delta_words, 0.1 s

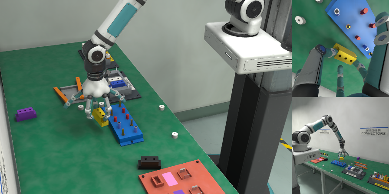R -160 799 1156, 0 100 0, 25 0 -97, 58, tips 0 -24 145, 110 -36 130, 25 41 150, -23 31 146, -111 -36 129. Base. Camera 884, 2 53 85, 100 -3 0

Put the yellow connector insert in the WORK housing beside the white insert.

R right 5 up 25 away 51 cw 15 close 15t500513494i501500499m491481496r500500500l500500500 B500500500
